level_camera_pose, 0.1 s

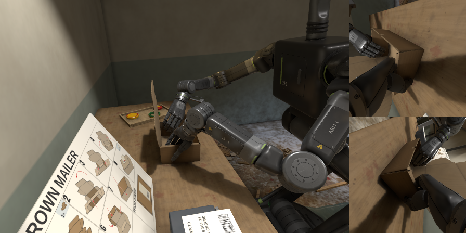R -45 444 905, -53 84 -7, 4 -6 -100, 4, tips 14 40 122, 21 59 123, 5 60 124, -12 61 121, -27 63 110. L -31 450 679, -62 77 -18, -9 -30 -95, 3, tips 18 -43 122, 21 -63 123, 3 -59 124, -12 -58 121, -27 -61 109. Base. Camera 1277, -2 39 92, 100 6 0
R489611476447584493504494400004t500500500i500500500m500500500r500500500l500500500 L492612420438577482491470405003t500500500i500500500m500500500r500500500l500500500 B500500500

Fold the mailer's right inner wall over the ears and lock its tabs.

R489611476448583480504479402000t504527487i499489497m500492497r501492497l500497499 L492614420439577481490469405000t498475487i500518493m500502499
